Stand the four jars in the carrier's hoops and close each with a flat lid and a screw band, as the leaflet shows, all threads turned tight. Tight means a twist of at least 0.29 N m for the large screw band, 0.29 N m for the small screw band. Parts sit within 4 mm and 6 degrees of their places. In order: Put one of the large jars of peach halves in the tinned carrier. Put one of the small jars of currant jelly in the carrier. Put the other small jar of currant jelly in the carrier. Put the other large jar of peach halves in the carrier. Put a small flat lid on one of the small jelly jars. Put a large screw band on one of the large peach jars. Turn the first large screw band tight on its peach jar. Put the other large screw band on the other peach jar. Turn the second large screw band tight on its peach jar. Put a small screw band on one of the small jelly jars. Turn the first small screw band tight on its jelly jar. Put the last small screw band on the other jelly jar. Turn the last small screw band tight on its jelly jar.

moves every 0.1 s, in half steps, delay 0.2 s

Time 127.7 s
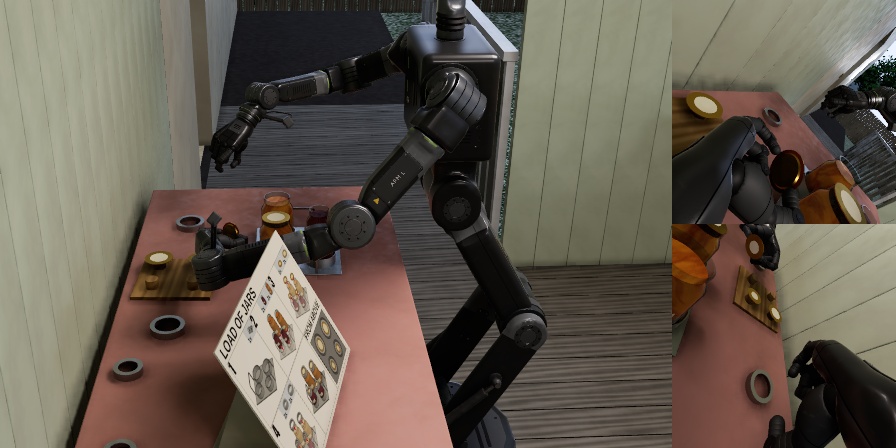C526 R429719781466594497460483410031t516515607i516579608m506543574r490540566l478539560e514676852 L440724700555516582583494445027t517482607i517424607m506455564r490459557l478458552e507697657

R504496476494504499500 L496492501519486468500
R507496456489510493500 L496492501519488468500
R510496430483516487500 L494492499517486467500
R511496410479518484500 L494492499517486467500
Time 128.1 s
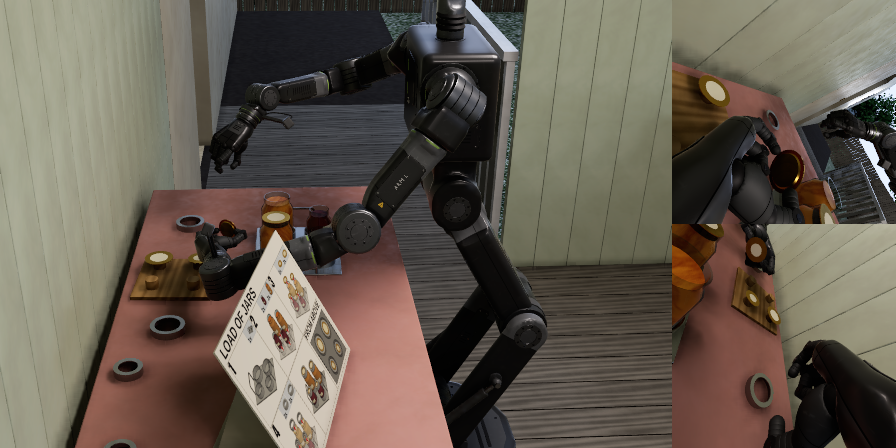C526 R429719778467594495459481411031t516515607i516579608m506543574r490540566l478539560e514676851 L439722701547493588586480452027t517482607i517424607m506455564r490459557l478458552e510700659

R511494400476518481500 L494494499517486467500
R512494398472516478500 L496494499519488468500
R509494399471514476500e473530444 L496494499519488468500
R506494404473512477500 L496494499519488468500
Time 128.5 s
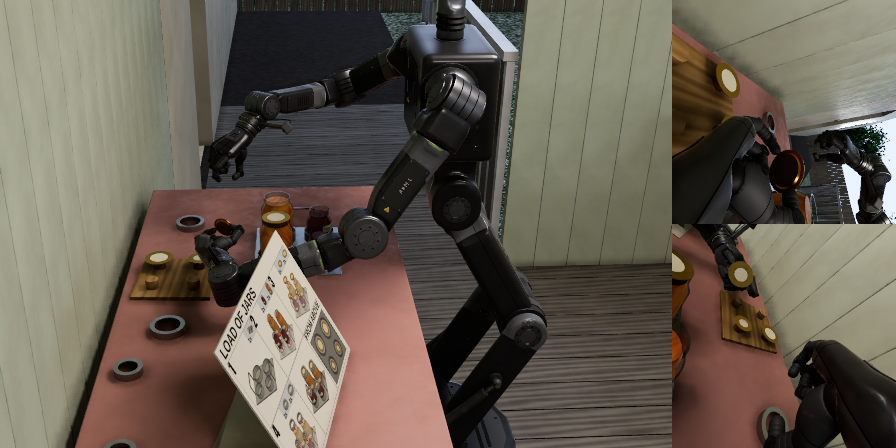C526 R431719759478596484445474420031t516515607i516579608m506543574r490540566l478539560e509682843 L437720701534473590583465458027t517482607i517424607m506455564r490459557l478458552e514703660

R501492409473510475500 L494492500519488466500
R499492415472508472500 L496494499517488465500
R497490423472504472500 L496496499517488467500
R498490427472502472500 L498496501519488468500
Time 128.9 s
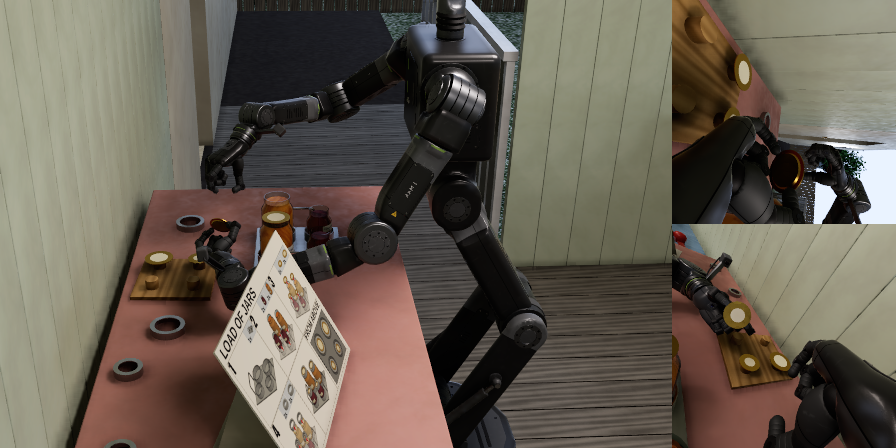C526 R432718739494594466434470431031t516515607i516579608m506543574r490540566l478539560e504688831 L435719700518455587577451459027t517482607i517424607m506455564r490459557l478458552e519707662

R495490433474502473500 L497496503519486468500
R494490436474502471500 L499496504517486467500
R493490438474502471500 L503496505517488467500e540520504
R495490441472502472500 L505498505517488467500
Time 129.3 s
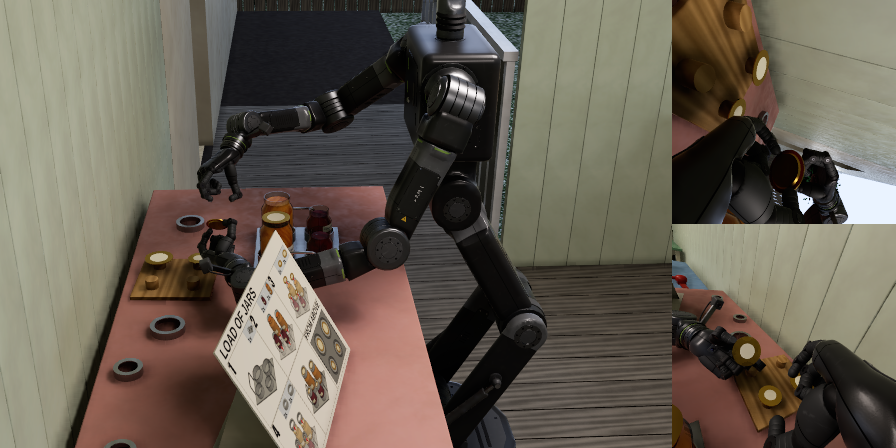C526 R432716723511585449427472438031t516515607i516579608m506543574r490540566l478539560e499691819 L433718700498442582568439459027t517482607i517424607m506455564r490459557l478458552e525711664

R495490447475502475500 L506498508516488469500e541514494
R497490456479502478500 L506496510513490472500e536510487
R498492467484502483500 L506496510507492479500
R500496477488502489500 L506496508505496487500t499497500i500505499r500499500
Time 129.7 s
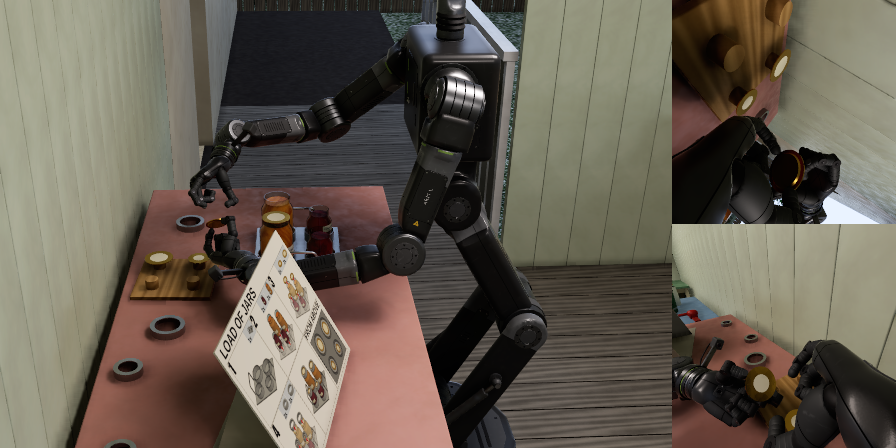C526 R431714710528569433421477444031t516515607i516579608m506543574r490540566l478539560e496693805 L433717701475436573555429456027t517482607i517424607m506455564r490459557l478458552e536716663

R501496490 L505496505501498494500
R500498498498500500500 L503498503500500498500
hold
L502498500
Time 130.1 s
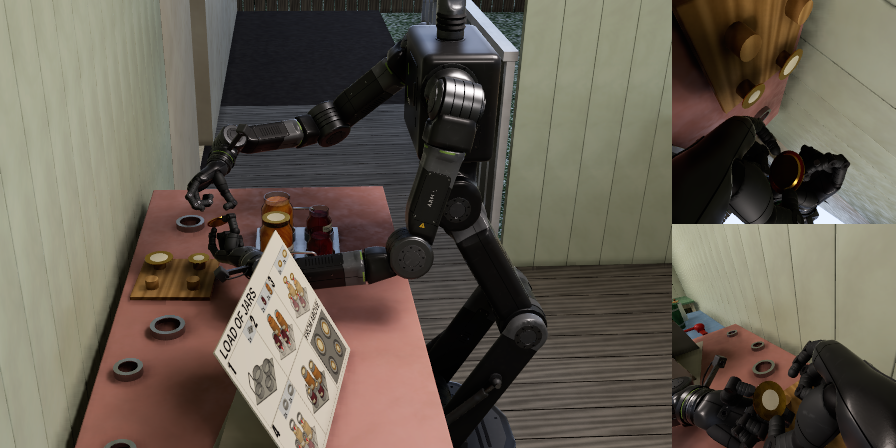C526 R431713706531564430419478445031t516515607i516579608m506543574r490540566l478539560e496694802 L433717702470436571551426456027t516482607i516424607m506455564r490458557l478458552e539716663

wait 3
R503496503 L503496503
hold
L501498502
hold
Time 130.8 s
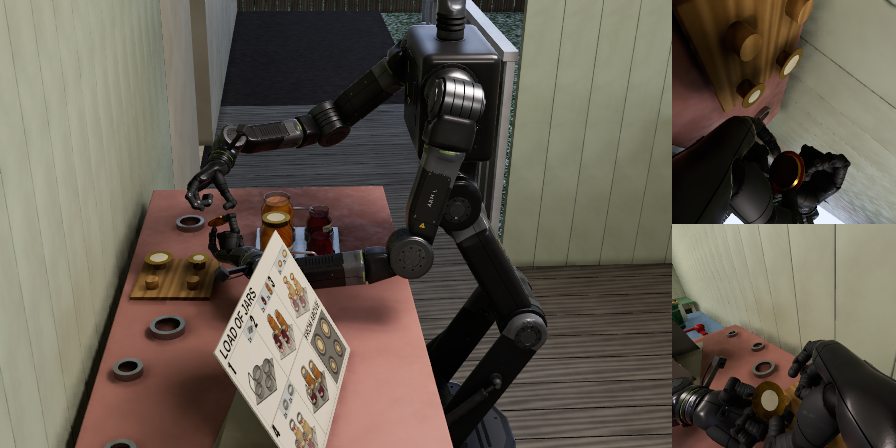C526 R430713706530564430419478445031t516515607i516579608m506543574r490540566l478539560e496694802 L433717702470436571551426455027t515482607i516425607m506455564r490458557l478458552e539716663

hold
R502498500
R506504493
R508510485500502502500
R509514482501502502500 Lt501495498
R509514482501502502500
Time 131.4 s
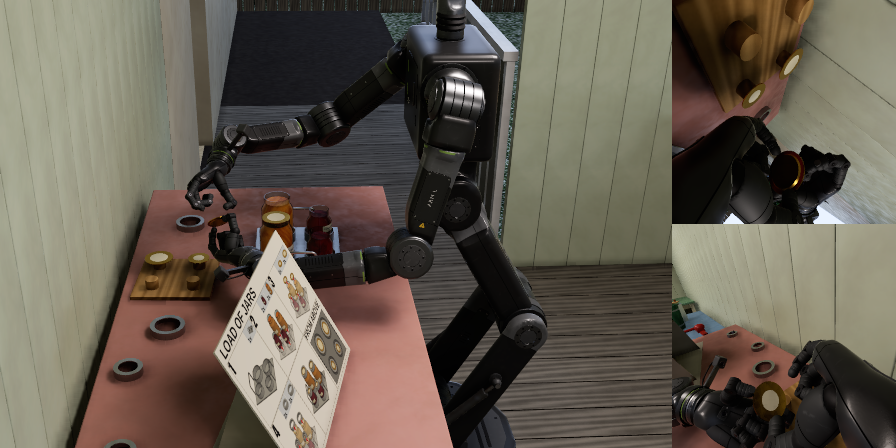C526 R431714706530564430419478445031t516515607i516579608m506543574r490540566l478539560e496694801 L433717702470436571551426455027t515482607i516425607m506455564r490458557l478458552e539716663

R508512485
R507510487
R506506491
R505504495
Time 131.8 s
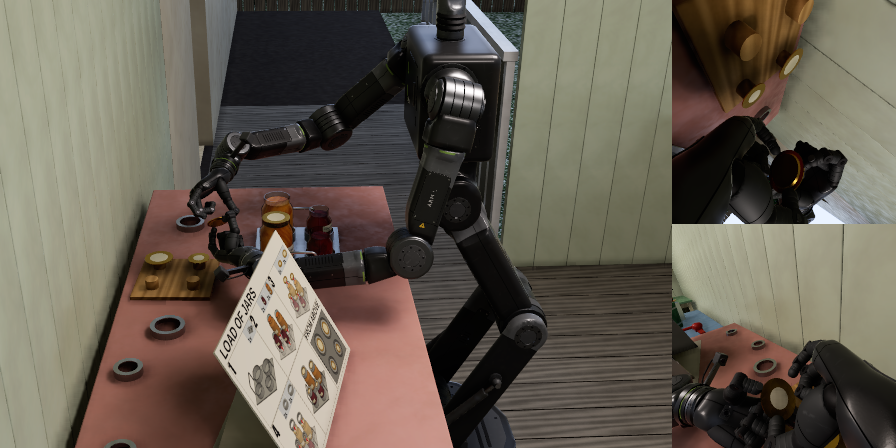C526 R432717702529565429419477446031t516515607i516579608m506543574r490540566l478539560e497696799 L433717702470436571551426455027t516481607i516424608m506455564r490458557l478458552e539716663

R505502497
hold
R502498500
Lt499497499
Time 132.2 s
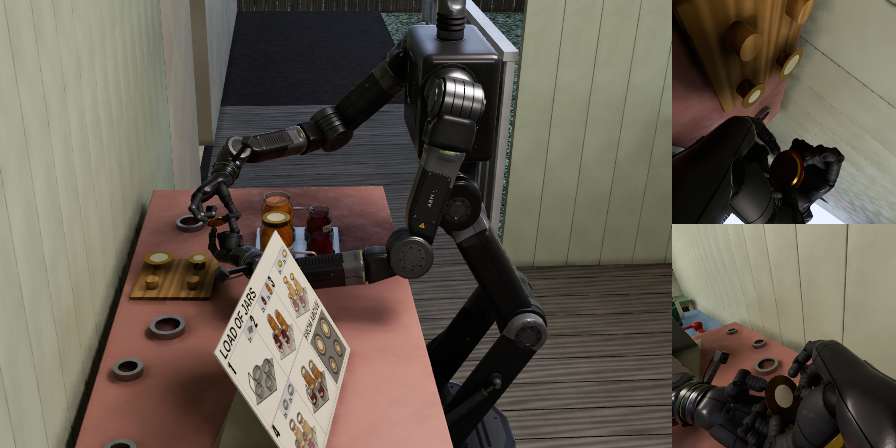C526 R433719701529565430419477446031t516515607i516579608m506543574r490540566l478539560e498696798 L433717702470436571551426455027t516481607i516424608m506455564r490458557l478458552e539716663

hold
Rt500505499i500495499
Rt500502500i500498500m500500499r500500499l501500499
Rt500501499m500501500r500501500l501500500
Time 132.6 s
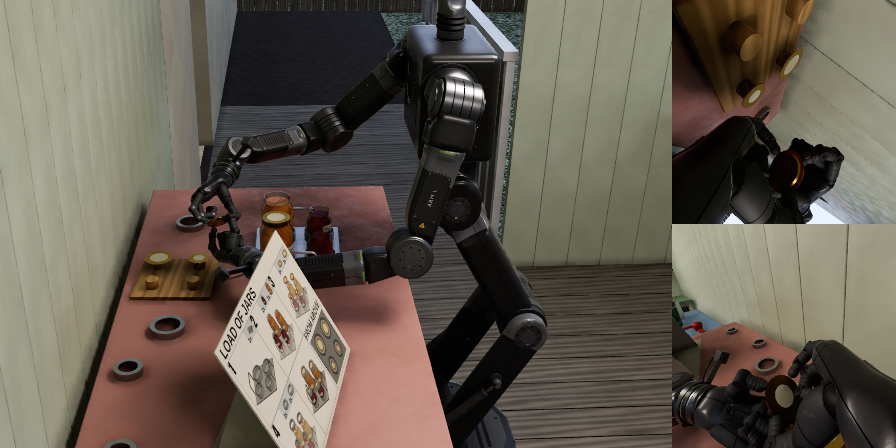C526 R433719701529565430419477446030t516515607i516578608m506543574r490540566l478539560e498696798 L433717702470436571551426455027t516481607i516424608m506455564r490458557l478458552e539716663

Rt500501499i500498499
Rt500504499i501495499m500500498r500500498l500500499
Rm500500497r500500497l500500497
Rt500504499m500500497
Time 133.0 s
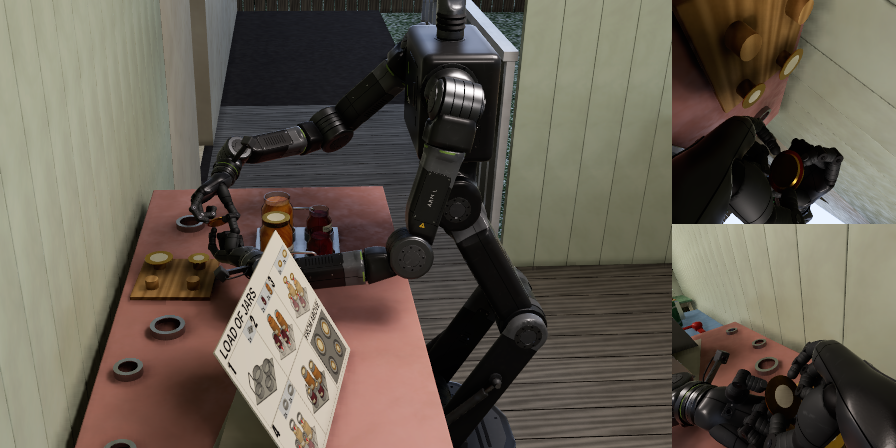C526 R433719701529565430419477446027t516517607i516576607m506544574r490541566l479539559e498696798 L433717702470436571551426455027t516481607i516424608m506455564r490458557l478458552e539716663

Rm500500497r500500497l501500497
Rm500500497r500500497
Rm500500497l500501498
Rm500500497r500500497l500500498
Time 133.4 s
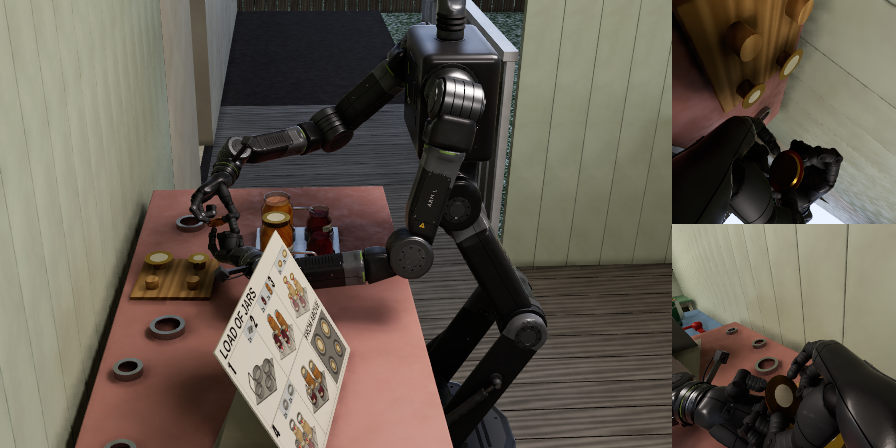C526 R433719701529565430419477446027t516518607i516576608m506544570r490540562l479539556e498696798 L433717702470436571551426455027t516482607i516424608m506455564r490458557l478458552e539716663

Lt500498500i501504499
Rm500500497r500501498l500501498 Lt500499500i500501500
Lt500501500i500499500
Lt499501500i499498500
Ri501495498r499501499 Lt500502500i500497500
